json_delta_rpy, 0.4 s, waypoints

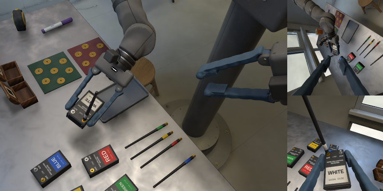R 669 79 144, 84 29 -46, 46 -84 31, 54. L 459 255 351, 43 -66 -61, -27 55 -79, 27. Camera 752 440 722, -36 -47 -81, -85 51 8

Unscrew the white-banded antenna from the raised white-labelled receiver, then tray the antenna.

{"right": {"position": {"x": -28.0, "y": 19.7, "z": 36.9}, "rotation": {"roll": -13.7, "pitch": -6.9, "yaw": 22.8}, "grip": 0.36}, "left": {"position": {"x": 16.8, "y": -28.6, "z": 10.3}, "rotation": {"roll": 32.5, "pitch": -16.3, "yaw": -23.8}}}
